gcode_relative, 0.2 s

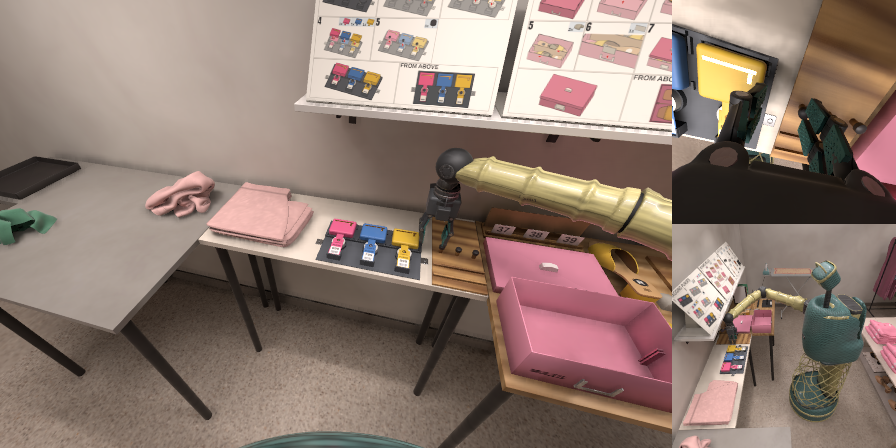R 772 -251 66, 0 0 -100, -20 -98 0, 54. Base. Camera 135 3 633, 76 5 -65, 6 -100 0

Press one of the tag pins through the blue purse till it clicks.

G91 G1 X-6.9 Y-19.5 Z0.2 A0.2 B-0.3 C0.5 S37.0
